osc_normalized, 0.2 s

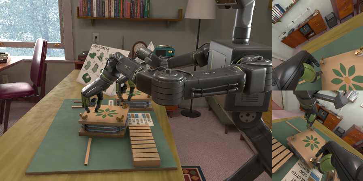R 477 -83 124, -5 19 -98, 97 25 0, 8, tips 15 30 125, 15 63 126, 7 44 74, -10 41 66, -21 39 59. L 604 64 126, 1 -5 -100, -97 -22 0, 7, tips 15 -31 125, 15 -62 126, 6 -43 74, -10 -40 66, -21 -39 59. Base. Camera 447 991 508, -2 -95 -31, -100 1 2

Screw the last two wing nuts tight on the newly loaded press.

[0.003, -0.004, -0.002, 0.000, 0.000, 0.000, 0.83, 0.000, 0.000, 0.000, 0.000, 0.000, 0.000, 0.000, 0.000, 0.000, 0.000, 0.000, 0.000, 0.000, 0.000, 0.000, 0.127, -0.010, -0.005, -0.009, 0.002, 0.320, 0.86, 0.000, 0.000, 0.000, 0.000, 0.000, 0.000, 0.000, 0.000, 0.000, 0.000, 0.000, 0.000, 0.000, 0.000, 0.000, 0.000, 0.000, 0.000]
